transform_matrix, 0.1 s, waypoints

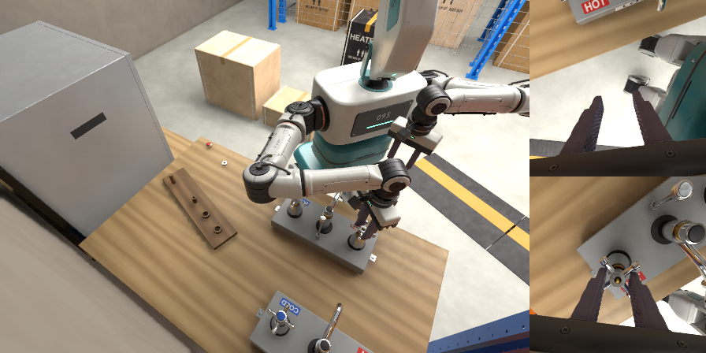R 395 -169 135, 0 0 -100, -99 10 0, 35. L 260 20 198, 0 0 -100, -89 -45 0, 45. Base. Camera 665 -559 870, -60 19 -78, 33 94 -3
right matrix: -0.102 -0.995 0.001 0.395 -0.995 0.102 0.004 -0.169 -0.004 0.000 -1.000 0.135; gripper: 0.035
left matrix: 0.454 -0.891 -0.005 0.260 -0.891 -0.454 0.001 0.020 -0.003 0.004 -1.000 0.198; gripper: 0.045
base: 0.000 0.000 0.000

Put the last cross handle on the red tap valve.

right matrix: -0.101 -0.995 0.001 0.395 -0.995 0.101 0.004 -0.169 -0.004 0.000 -1.000 0.128; gripper: 0.025
left matrix: 0.454 -0.891 -0.005 0.260 -0.891 -0.454 0.001 0.021 -0.003 0.004 -1.000 0.198
